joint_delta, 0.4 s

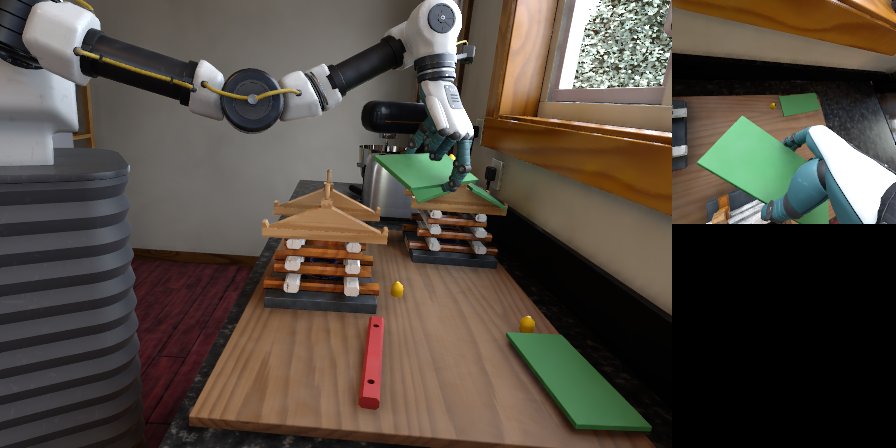R joints 67 21 51 -4 -113 58, 575 -446 258, -9 39 -92, 19 -90 -40, 84, tips 15 -2 125, 23 98 127, 7 96 125, -10 43 55, -22 42 51. Torso joints 460. Base. Camera 45 -1001 366, 51 81 -28, 85 -51 6

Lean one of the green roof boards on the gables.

R501500497500501500485t500523501i499493502m500486499r500499500l500500500 B444444570
